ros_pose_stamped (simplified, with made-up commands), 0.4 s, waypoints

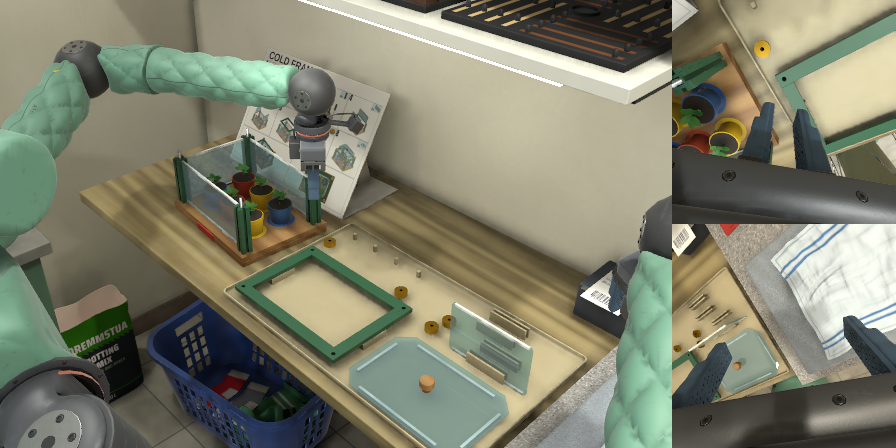R 679 -559 307, 31 14 -94, -27 -94 -23, 110. L 728 167 173, 0 1 -100, -61 -79 -1, 20. Base. Camera -44 -835 920, 53 64 -55, 77 -64 0
right_pose: {position: {x: 0.6793, y: -0.5590, z: 0.3075}, orientation: {x: -0.973, y: 0.152, z: -0.146, w: 0.097}}
right_gripper: {position: 0.1100}
left_pose: {position: {x: 0.7277, y: 0.1666, z: 0.1726}, orientation: {x: -0.946, y: 0.325, z: 0.001, w: 0.004}}
left_gripper: {position: 0.0202}
base: {forward: 0.0000, left: 0.0000, turn_left: 0.000}

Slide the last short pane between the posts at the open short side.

right_pose: {position: {x: 0.6791, y: -0.5587, z: 0.3077}, orientation: {x: -0.973, y: 0.152, z: -0.146, w: 0.097}}
left_pose: {position: {x: 0.7331, y: 0.0182, z: 0.1658}, orientation: {x: -0.881, y: 0.473, z: -0.003, w: 0.003}}
